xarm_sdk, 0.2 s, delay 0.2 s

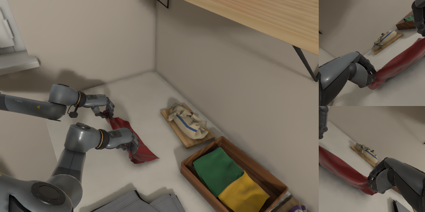R 517 -6 88, 28 3 -96, 95 14 28, 0, tips 17 43 121, 24 56 124, 6 55 124, -13 52 121. L 481 198 88, 26 3 -96, -95 -14 -26, 0, tips 17 -43 121, 24 -58 124, 6 -58 124, -13 -53 121. Camera 405 -538 740, 31 70 -64, 92 -38 3
right.set_servo_cartesian([517.2, -5.6, 88.1, 163.8, 0.5, 98.2])
right.set_gripper_position(0)
right.move_thumb(16.7, 43.1, 121.3)
right.move_index(24.3, 56.1, 124.3)
right.move_middle(5.6, 55.3, 123.5)
right.move_ring(-13.0, 51.8, 120.6)
left.set_servo_cartesian([481.0, 197.8, 88.4, -164.7, -0.2, -81.8])
left.set_gripper_position(0)
left.move_thumb(16.5, -42.7, 121.3)
left.move_index(24.5, -57.8, 124.4)
left.move_middle(5.6, -57.9, 124.0)
left.move_ring(-13.1, -52.9, 121.3)

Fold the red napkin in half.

right.set_servo_cartesian([488.9, -9.4, 64.0, 160.3, 0.6, 98.1])
right.move_thumb(19.0, 56.7, 115.6)
right.move_index(23.3, 45.3, 120.2)
right.move_middle(5.6, 51.8, 122.3)
right.move_ring(-13.1, 52.0, 120.5)
left.set_servo_cartesian([452.8, 194.1, 64.1, -161.1, -0.4, -81.3])
left.move_thumb(19.5, -56.2, 115.7)
left.move_index(23.5, -47.3, 120.2)
left.move_middle(5.6, -53.1, 122.1)
left.move_ring(-13.2, -52.8, 121.3)
